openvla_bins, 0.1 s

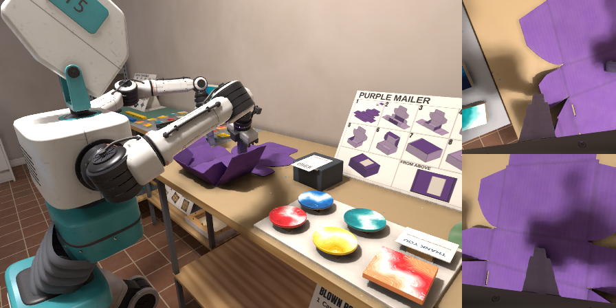R 45 23 1191, 3 75 67, 61 52 -60, 0. L -85 -50 1327, 20 96 19, 46 8 -88, 0. Base. Camera 460, -8 -93 -35

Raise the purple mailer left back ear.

128 128 128 128 128 128 1 127 136 133 134 126 131 0 128 128 128
